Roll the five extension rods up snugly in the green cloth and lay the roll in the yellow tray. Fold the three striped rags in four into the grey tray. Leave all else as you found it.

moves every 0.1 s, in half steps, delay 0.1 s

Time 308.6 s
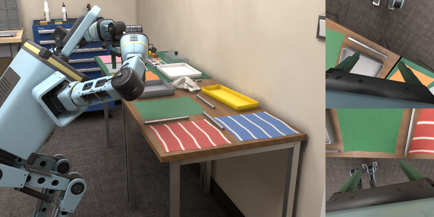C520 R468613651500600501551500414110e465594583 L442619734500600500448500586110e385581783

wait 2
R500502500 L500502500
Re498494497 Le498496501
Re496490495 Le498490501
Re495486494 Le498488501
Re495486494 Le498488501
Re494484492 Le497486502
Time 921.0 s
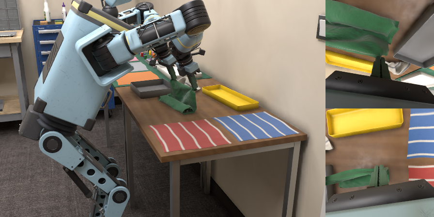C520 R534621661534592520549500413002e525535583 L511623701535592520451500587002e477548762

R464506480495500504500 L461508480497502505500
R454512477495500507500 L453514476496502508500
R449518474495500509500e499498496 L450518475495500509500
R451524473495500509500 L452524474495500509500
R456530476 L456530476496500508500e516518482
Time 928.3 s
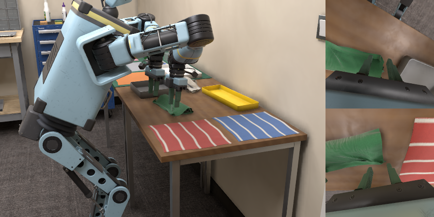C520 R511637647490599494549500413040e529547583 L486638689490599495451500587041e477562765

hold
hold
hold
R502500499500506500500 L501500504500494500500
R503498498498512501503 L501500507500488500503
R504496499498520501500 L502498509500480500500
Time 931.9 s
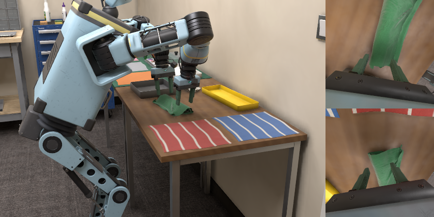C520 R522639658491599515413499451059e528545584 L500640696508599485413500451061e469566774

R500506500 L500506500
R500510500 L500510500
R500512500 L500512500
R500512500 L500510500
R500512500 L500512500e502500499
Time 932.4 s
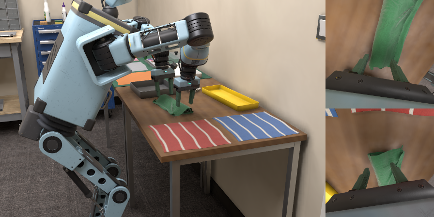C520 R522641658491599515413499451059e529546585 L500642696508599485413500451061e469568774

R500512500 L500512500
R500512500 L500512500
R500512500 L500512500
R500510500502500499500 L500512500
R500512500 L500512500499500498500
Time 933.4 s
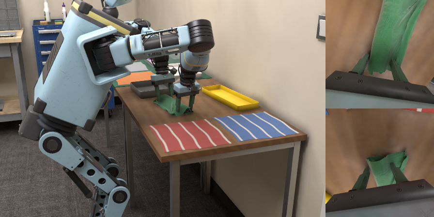C520 R522647658492598515413500451059e530552584 L501648696509598485413500451061e469571773

L500504500
hold
hold
R500500500500500500495 L500500500500500500495
hold
R500500500500500500495
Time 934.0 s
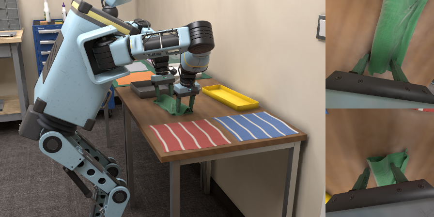C520 R522647658491598515413500451054e530553584 L500649696509598485413500451061e470571773

R500500500500500500496
L500500500500500500495
hold
L500500500500500500497
hold
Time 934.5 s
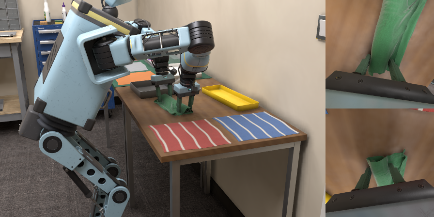C520 R522647658491598515413500451050e530553584 L500649696509598485413500451049e469571773

hold
hold
R500500500500500500495 L500500500500500500495
hold
L500500500500500500495
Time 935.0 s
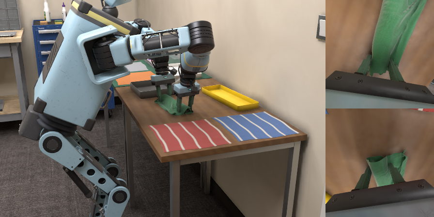C520 R522647658491598515413500451047e530553584 L500649696509598485413500451046e469571773

R500500500500500500495
hold
hold
hold
R499504498500500500495 L500502500500500500505
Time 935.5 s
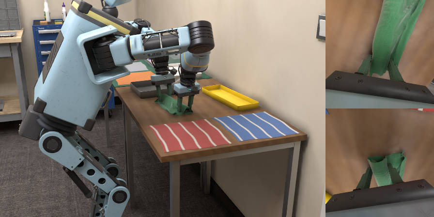C520 R523647658492598516413501451044e530552584 L501648696509598485413501451044e469571773

R499506498 L500504500501500502505
L498504501501500502505
R499508498498500501495 L497504500498500501505
L497506500498500501505
R499508498498500501495 L499506498500500503505
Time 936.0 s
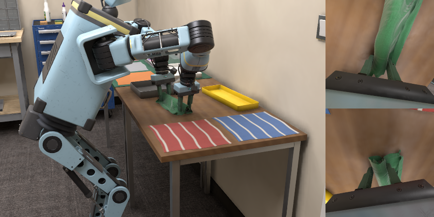C520 R522647659492598516413501451038e530552584 L501648696510598484413501451035e469571773

L500506500501500502505
R499506498500500500495
hold
hold
hold
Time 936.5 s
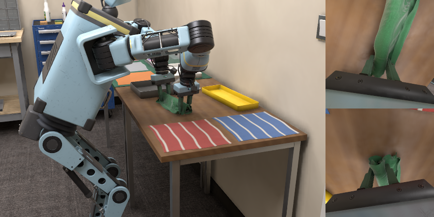C520 R522647658492598516413501451032e530552584 L501648696509598485413501451033e469570773

R500506497500500503495 L497506500500498503505
hold
R500506497497500502500
hold
hold
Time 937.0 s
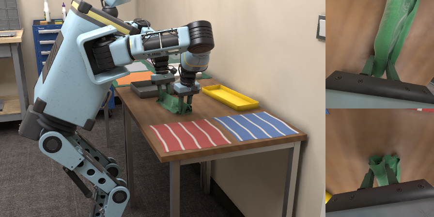C520 R522647658491598515413500451032e530553584 L500648696509598485413500450032e469570773

hold
hold
hold
R500504497 L498504501
R500500497 L498500501
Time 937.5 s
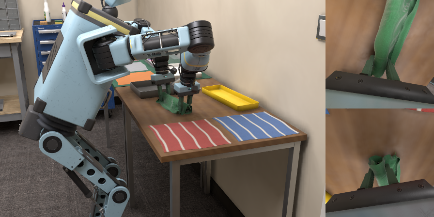C520 R522647658491598515413499451032e530553584 L500648696509598485413500450032e469570773

R500494497 L500494500
R500488497 L500490503501500502500
R502486499 L500488503
R502490499502498499505 L500490503501500502505
hold
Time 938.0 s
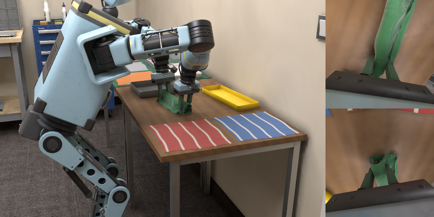C520 R522644658491598515413499451030e530551583 L500646696508599485413499451030e469569773

R500498500500500500505 L500498500500500500505
R500500500498500501505
hold
R500502500500500500508
hold
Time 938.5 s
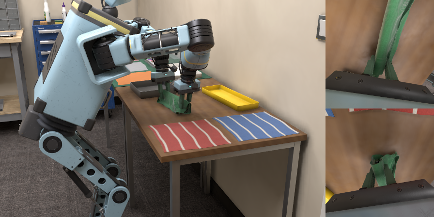C520 R523644658491598515413499451025e530551583 L500645696508599485413499451027e469569773

hold
hold
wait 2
R500500500 L501498502
R500496500 L503496500
R500494500 L502494499500500500506
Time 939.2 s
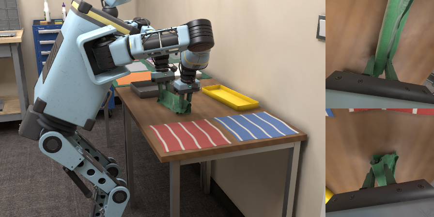C520 R522644658491598515413499451025e530551583 L500645696508599485413499451027e469569774

R500492503 L500492500
R500490503502498499500 L500490500
R498490501 L500488500
R500490500500500500509 L502488499
R500492500 L502490499500500497490
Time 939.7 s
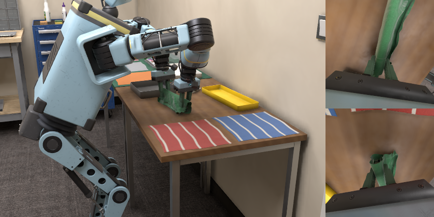C520 R522641658491598515413500450023e529550583 L501643696508599485413499451023e469568774

R501494502 L500494500
R498494501 L500496500500500500505
hold
hold
hold
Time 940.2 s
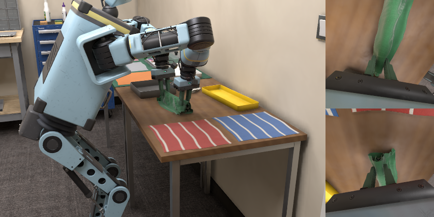C520 R522640658491598515413500451023e529549582 L501641696508599485413500451023e469567774

hold
hold
hold
hold
L500500500
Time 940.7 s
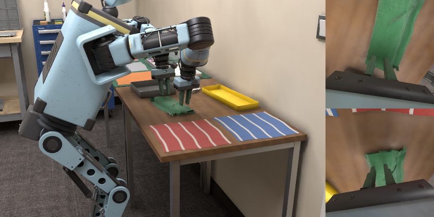C520 R522640658491598515413500451023e529549582 L501641696508599485413500451023e469567774

hold
hold
R502498499501494502500 L498498501500506500500
R502494499501488502500 L500494503499512498500
R503492495503480500500 L498492504496520498500
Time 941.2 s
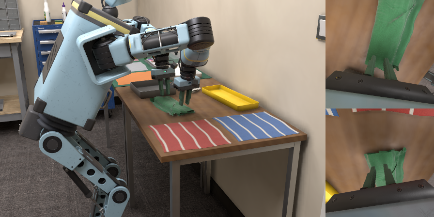C520 R523640658490598515415499448023e529550582 L501641696508598485412500453023e468567774

R503490495504474502500 L497490505494526499500
R504490492504470505500 L497488505494530499500
R504488492504468505500 L498488507496532498500
R505492491505466503500 L496490508496534498500
R504494489507466502503 L496492508496534498500
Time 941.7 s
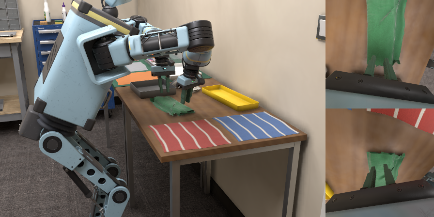C520 R524637656484598515431499428023e529552577 L500638698505598479403500478023e465566778

R503498490509468495500 L496496508499530493500
R504498489511472489500e494498477 L497500510502528486503e487494510
R505498491516474485500e493494472 L496500511504528482500e486490511
R507500489518474484500 L493500511507528479500
R504502489515474483500 L493500511507526479500
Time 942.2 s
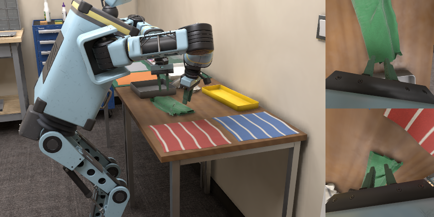C520 R525636654487597521454513412026e528553570 L499637700509597478401511506026e461565780

R504500489515474483500 L495500509506526478500
R504498489516474485500 L493500511506526478500
R504498489516474485500 L492498509505526481500
R504500489516474482500 L493498508505526481500
R504500492516474482503 L495498507506526478503
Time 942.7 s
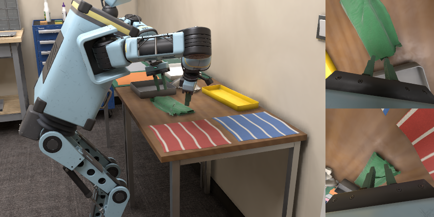C520 R526636651495594533480531407026e525555560 L497637703523595479409528530026e456565784

R504498492516474485500 L495500507507526479500
R502498493517474486500 L498500507505528481500e480500510
R502500493517472492500 L498500504499528483500
R501504494514470499500e490512477 L500500503496530485500
R502506496515470503500 L500504503493530488500
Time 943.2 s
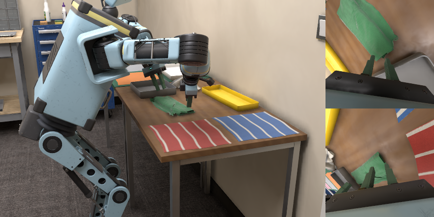C520 R527636649495589546507546412029e521559552 L496637704534591474426542553029e449566788

R503510498517470505500 L500508500490532490500
R503514498517468505500 L499510498488532491500e468498515
R505516496515468503500 L499512498490530490500
R504516499515470503500 L500512500491528492500
R504516499512474503500 L500512500492526493500
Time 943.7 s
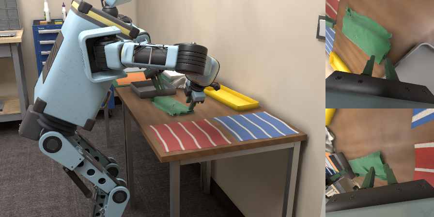C520 R528639648477581554529559424029e520568549 L496640704532584457448554567029e441567791

R503510500511480501500 L500508500492520493500
R503508500508486501500 L499506498495514497500
L499504498499508498500
hold
R500500500500498500500 L500500500
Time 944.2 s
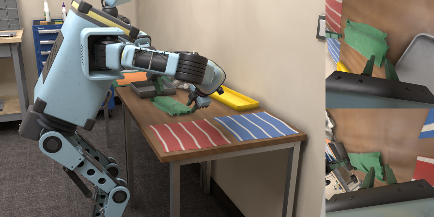C520 R528642648469576556537564433029e520573549 L496641704529581449460558571029e440567791

hold
R500500500500500500500
hold
R496500498 L498504501497500500500
R490502497 L496506501
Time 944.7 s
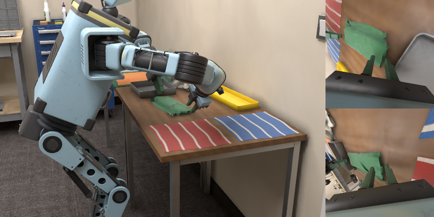C520 R528642648468576556538565434029e520573549 L496641704529581449460559570029e440567791

R488504497 L496508501499500498500
R489504496 L494510499499500498500
R489504496 L494512499497500500500
R501498502 L503498500500500500500
R506496501
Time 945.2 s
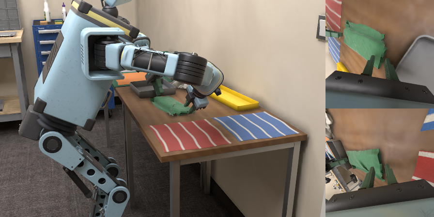C520 R526642647468576556538564433029e519573548 L495643704530580448461560570029e439568792

hold
hold
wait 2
R499500498
L500500500503500500500
R497500500 L499500498504500502500
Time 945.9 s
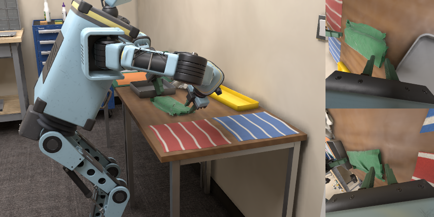C520 R526642647468576556538564433029e519573548 L495642704530580448461560570029e439568792

R496500501 L500500497504500502500
R494502499 L500500497505500503503
R496504498 L500502497507500505500
R494504499 L500502497508500504500
R494504499 L500502497508500504500
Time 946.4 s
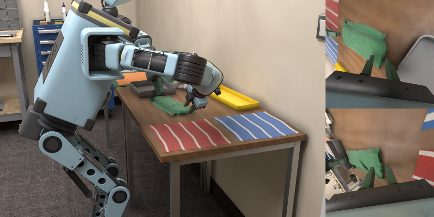C520 R525642647468576556538564433029e519573548 L495642703527584452459555573032e443567790

R494504499 L500500497508500504500
L500500497508500504500
R496502501 L500502497507500505503
R496504501 L499502496507500505500
R497504502 L500502497509500505504
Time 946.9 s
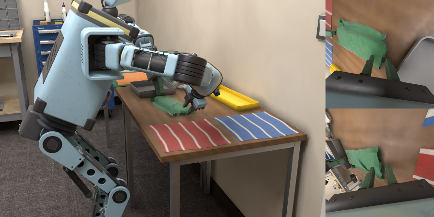C520 R524643647468576556538564433029e519573547 L495643703524588458457548577032e448566788

R500504503 L500502497509500505500
R500504503 L500504497508500504505
R498504504 L500504497507500505500
R497504505 L500506497507500505500
L500508497507500502500
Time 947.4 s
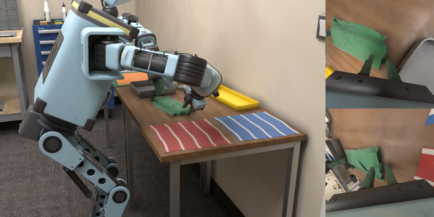C520 R523644647468576556538564433029e519574548 L495643702519592465455540580037e453564785

R498502504 L502512499507500502500
R498500504499500498500 L500512500505500503503
R498500504 L502512499505500503500
R498500504 L502510499505500503500
R497500505 L502506496500500500500
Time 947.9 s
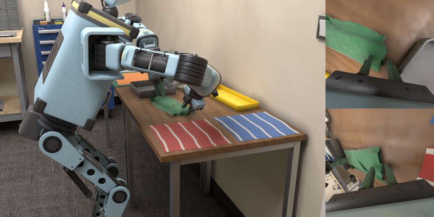C520 R523644648469577556538564433029e520574549 L496646702517594470454534582040e457565783

R497500505 L501500494495500497500e499500498
R497500505 L502498496492500496500
R497500505 L503498495492500496500
R497500505 L503498495492500496500
R498500504 L503498495492500496500
